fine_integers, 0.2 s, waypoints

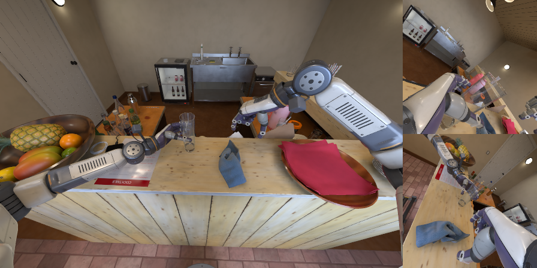R 497 -144 1276, -1 -1 -100, 43 90 -1, 52, tips 15 1 124, 15 93 125, 6 43 74, -10 40 66, -21 39 60. L 563 72 1207, 9 -99 -7, -100 -9 0, 85, tips 15 3 126, 21 -96 126, 4 -98 126, -12 -96 122, -28 -96 106. Base. Head 2 42. Camera 134 3 1584, 74 3 -67, 3 -100 0
49662,-14388,127552,-6871,-30616,100,5219,1517,82,12403,1507,9257,12529,599,4345,7424,-965,4030,6620,-2124,3935,5998,56345,7239,120703,13273,-12098,12399,8524,1527,310,12560,2076,-9616,12586,398,-9812,12550,-1247,-9621,12161,-2811,-9649,10593,0,0,0,343,7334

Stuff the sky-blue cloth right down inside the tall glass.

50636,-13455,125852,-4170,-31146,76,5793,1514,-377,12403,1506,9720,12530,598,4346,7478,-969,4046,6658,-2116,3951,5930,56566,5072,120247,13302,-12109,12391,8371,1525,632,12477,2078,-9286,12565,398,-9317,12550,-1247,-9114,12161,-2715,-8757,10825,-6,-2,1,348,7334
